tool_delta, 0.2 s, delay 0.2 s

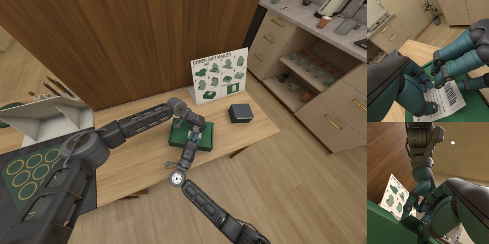R 61 614 264, 41 42 81, 19 -91 38, 26, tips 16 23 125, 24 64 125, 6 64 125, -10 40 66. L 73 631 313, 0 100 0, -100 -1 4, 29, tips 16 -24 125, 23 -68 126, 6 -68 125, -10 -40 66. Base. Head 0 60. Camera 1505, 0 87 50, 100 0 0

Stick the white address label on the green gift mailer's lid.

R496498483500500501485t500510498i500500500m500500500r500500500 L501502515499500499503t498495499i500494501m500492503r500500500 B500500500 E500500
